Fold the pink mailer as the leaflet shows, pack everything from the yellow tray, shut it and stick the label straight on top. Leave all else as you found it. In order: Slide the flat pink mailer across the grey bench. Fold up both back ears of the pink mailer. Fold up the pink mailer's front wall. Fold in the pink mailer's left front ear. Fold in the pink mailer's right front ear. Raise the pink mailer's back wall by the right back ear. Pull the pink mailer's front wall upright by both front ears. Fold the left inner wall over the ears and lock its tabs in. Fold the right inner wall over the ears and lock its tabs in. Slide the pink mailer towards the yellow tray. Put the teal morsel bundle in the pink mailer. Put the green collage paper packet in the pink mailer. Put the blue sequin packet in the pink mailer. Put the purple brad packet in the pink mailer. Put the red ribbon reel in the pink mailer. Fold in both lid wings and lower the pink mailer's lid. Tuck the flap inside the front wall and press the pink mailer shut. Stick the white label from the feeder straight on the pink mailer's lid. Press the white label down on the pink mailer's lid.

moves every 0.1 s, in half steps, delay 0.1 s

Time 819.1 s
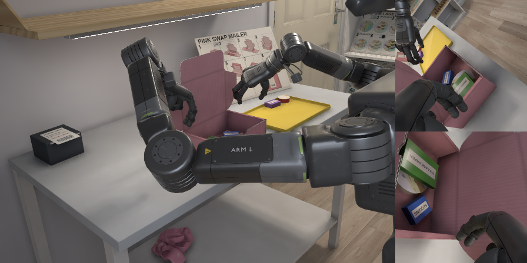C523 R544604571487586549403500474062t515509624i524585625m506585626r490540566l479539560e645591562 L482596496488599508420495441050t515486624i524420625m507421625r490460567l478461560e486584416

R573510608498474500500
R566518614500474500500
R558522618500472500500
R554524616502472502500
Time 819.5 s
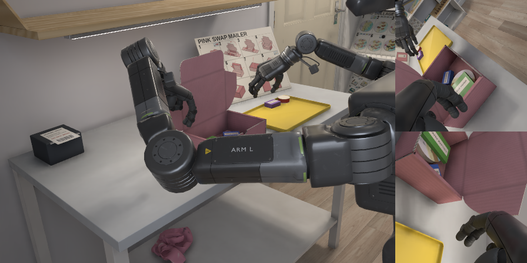C523 R557608594478587545410499457062t515509624i524585625m506585626r490540566l479539560e656591561 L482596496488599508420495441050t515486624i524420625m507421625r490460567l478461560e486584416

R550526616504474502500
R550526613504474500500
R547520607506476500500
R547516599506480500500
